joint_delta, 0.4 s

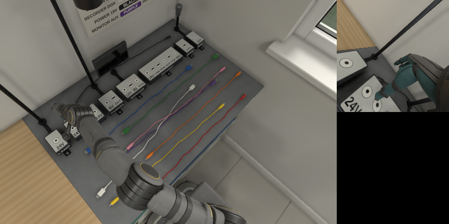R joints -26 59 -33 61 65 22 -46, 724 123 877, 24 2 -97, 95 22 24, 61, tips 15 -11 103, 13 89 104, 5 37 62. Torso joints 495. Base. Camera 205 105 1655, 29 -34 -90, -70 -72 5

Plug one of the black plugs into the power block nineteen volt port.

R513542484428457543475472t498520501i500479501m500500500 B500500500
